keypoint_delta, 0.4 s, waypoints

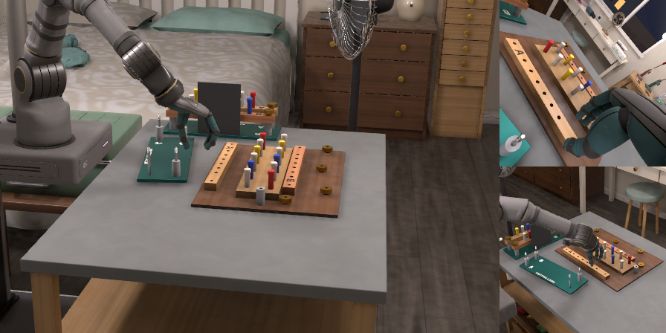R -101 563 1687, 3 100 1, 99 -4 14, 30, tips 13 18 105, 18 61 105, 3 61 106. Base. Camera 662, 1 34 94, 100 -2 0

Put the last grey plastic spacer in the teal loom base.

R636517393490498521496502474t500500500i500500500m501499500 B500500500
